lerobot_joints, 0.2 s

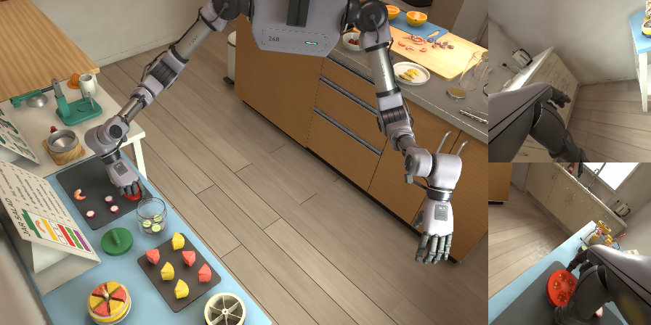R joints 12 40 71 75 -76 -76, 450 -481 31, 0 0 -100, 53 85 0, 42, tips 15 7 124, 24 84 126, 5 44 72, -11 40 64, -27 38 57. L joints 23 24 89 24 -75 0, 592 425 175, 0 0 -100, -100 0 0, 96, tips 15 12 123, 26 -105 124, 5 -106 125, -16 -106 122, -40 -102 103. Torso joints 693. Base. Camera 1335 -2 1144, -70 -8 -71, -15 99 4
{"right_j1.pos": 11.9, "right_j2.pos": 40.0, "right_j3.pos": 70.5, "right_j4.pos": 74.8, "right_j5.pos": -75.9, "right_j6.pos": -76.3, "right_grip.pos": 44, "right_thumb_x.pos": 14.8, "right_thumb_y.pos": 6.6, "right_thumb_z.pos": 124.2, "right_index_x.pos": 23.9, "right_index_y.pos": 84.0, "right_index_z.pos": 125.6, "right_middle_x.pos": 5.0, "right_middle_y.pos": 43.7, "right_middle_z.pos": 71.9, "right_ring_x.pos": -11.3, "right_ring_y.pos": 40.0, "right_ring_z.pos": 63.8, "right_little_x.pos": -27.1, "right_little_y.pos": 37.6, "right_little_z.pos": 57.2, "left_j1.pos": 23.3, "left_j2.pos": 23.9, "left_j3.pos": 88.9, "left_j4.pos": 24.0, "left_j5.pos": -75.3, "left_j6.pos": -0.4, "left_grip.pos": 100, "left_thumb_x.pos": 15.0, "left_thumb_y.pos": 12.0, "left_thumb_z.pos": 123.1, "left_index_x.pos": 25.9, "left_index_y.pos": -105.4, "left_index_z.pos": 124.4, "left_middle_x.pos": 5.0, "left_middle_y.pos": -106.2, "left_middle_z.pos": 125.3, "left_ring_x.pos": -16.1, "left_ring_y.pos": -106.3, "left_ring_z.pos": 121.7, "left_little_x.pos": -39.7, "left_little_y.pos": -102.0, "left_little_z.pos": 103.2, "t1.pos": 692.9, "forward.pos": 0.0, "left.pos": 0.0, "turn_left.pos": 0.0}

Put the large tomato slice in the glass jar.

{"right_j1.pos": 10.9, "right_j2.pos": 42.7, "right_j3.pos": 77.4, "right_j4.pos": 76.2, "right_j5.pos": -77.5, "right_j6.pos": -70.2, "right_grip.pos": 28, "right_thumb_x.pos": 15.7, "right_thumb_y.pos": 13.3, "right_thumb_z.pos": 124.3, "right_index_x.pos": 23.4, "right_index_y.pos": 77.5, "right_index_z.pos": 125.6, "right_middle_x.pos": 5.0, "right_middle_y.pos": 43.7, "right_middle_z.pos": 69.0, "right_ring_x.pos": -11.3, "right_ring_y.pos": 40.0, "right_ring_z.pos": 60.9, "right_little_x.pos": -27.0, "right_little_y.pos": 37.6, "right_little_z.pos": 56.1, "left_j1.pos": 23.4, "left_j2.pos": 23.9, "left_j3.pos": 88.9, "left_j4.pos": 24.0, "left_j5.pos": -75.3, "left_j6.pos": -0.5, "left_grip.pos": 100, "left_thumb_x.pos": 15.0, "left_thumb_y.pos": 12.0, "left_thumb_z.pos": 123.1, "left_index_x.pos": 25.9, "left_index_y.pos": -105.4, "left_index_z.pos": 124.4, "left_middle_x.pos": 5.0, "left_middle_y.pos": -106.2, "left_middle_z.pos": 125.3, "left_ring_x.pos": -16.1, "left_ring_y.pos": -106.3, "left_ring_z.pos": 121.7, "left_little_x.pos": -39.7, "left_little_y.pos": -102.0, "left_little_z.pos": 103.2, "t1.pos": 692.9, "forward.pos": -0.1, "left.pos": -0.1, "turn_left.pos": 0.0}
